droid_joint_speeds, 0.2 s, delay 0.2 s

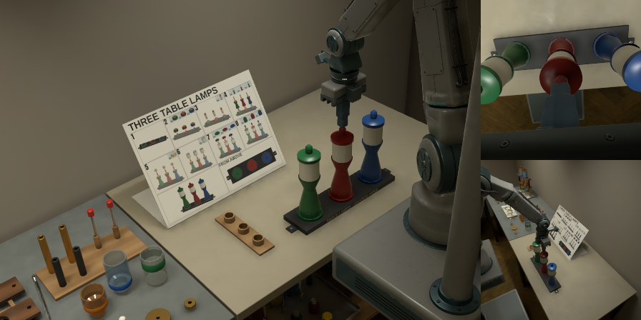R joints 29 19 17 124 -8 38 -7, 447 -99 1031, 1 1 -100, -1 -100 -1, 0. Torso joints 606. Base. Camera -512 909 1899, 67 -48 -57, -62 -78 -7

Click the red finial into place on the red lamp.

[-0.02, 0.09, -0.03, 0.00, -0.04, -0.09, 0.03, 1.00, -0.001, 0.000, 0.000, 0.00]
